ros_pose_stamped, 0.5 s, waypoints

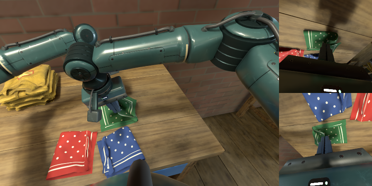R 393 80 904, 24 -17 -96, -24 94 -23, 2. L 476 107 905, -12 -27 -96, 28 -93 22, 2. Base. Head 0 42. Camera 113 0 1227, 74 0 -67, 0 -100 0
right_pose: {position: {x: 0.3934, y: 0.0798, z: 0.9038}, orientation: {x: -0.135, y: 0.980, z: -0.101, w: 0.110}}
right_gripper: {position: 0.0016}
left_pose: {position: {x: 0.4759, y: 0.1068, z: 0.9054}, orientation: {x: 0.980, y: 0.135, z: -0.080, w: 0.125}}
left_gripper: {position: 0.0017}
base: {forward: 0.0000, left: 0.0000, turn_left: 0.000}
head: {pan: 0.001, tilt: 0.733}

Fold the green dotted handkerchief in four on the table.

right_pose: {position: {x: 0.3846, y: 0.1114, z: 0.8714}, orientation: {x: -0.141, y: 0.976, z: -0.122, w: 0.114}}
right_gripper: {position: 0.0000}
left_pose: {position: {x: 0.4675, y: 0.1395, z: 0.8721}, orientation: {x: 0.975, y: 0.141, z: -0.077, w: 0.151}}
left_gripper: {position: 0.0000}
head: {pan: 0.001, tilt: 0.736}
